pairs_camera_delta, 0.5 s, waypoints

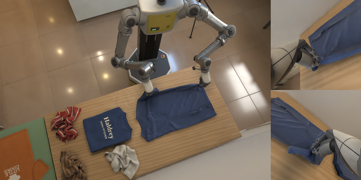R 114 16 1608, 0 34 94, 34 89 -32, 0, tips 18 48 134, 29 55 136, 7 51 135, -11 51 132. L 567 -50 1716, 0 34 94, -33 -89 32, 0, tips 17 -41 135, 25 -55 136, 6 -55 137, -11 -51 131. Base. Camera 2459, 0 -33 -94

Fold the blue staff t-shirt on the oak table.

R: position x=+17 y=+45 z=-27 rotation rx=-3.4 ry=+1.2 rz=-0.5 grip=+1 thumb thumb_x=+2 thumb_y=+21 thumb_z=-9 index index_x=-8 index_y=-15 index_z=-6 middle middle_x=+0 middle_y=-3 middle_z=-2 ring ring_x=+0 ring_y=+0 ring_z=+0 | L: position x=+4 y=+12 z=-7 rotation rx=-3.2 ry=+1.3 rz=-0.4 thumb thumb_x=+3 thumb_y=-26 thumb_z=-11 index index_x=-3 index_y=+13 index_z=-6 middle middle_x=+0 middle_y=+9 middle_z=-4 ring ring_x=+0 ring_y=+0 ring_z=+0 | base forward=+0 left=+0 turn_left=+0.0
